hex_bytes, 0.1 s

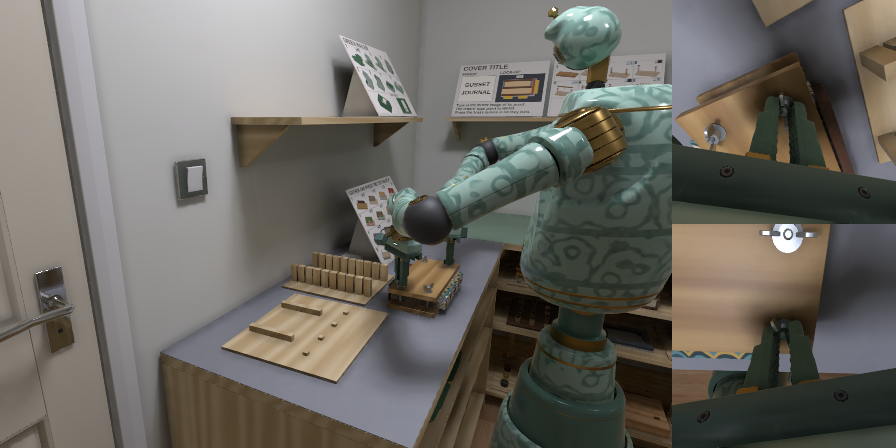R 352 426 1192, -1 100 1, 23 0 97, 11. L 177 426 1031, 0 100 1, -42 -1 91, 11. Base. Camera 507, 0 25 97, 100 0 0

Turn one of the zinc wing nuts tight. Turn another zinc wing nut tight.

7FB8038007F77FEAC9F118008008007FF803AC7F10800800800
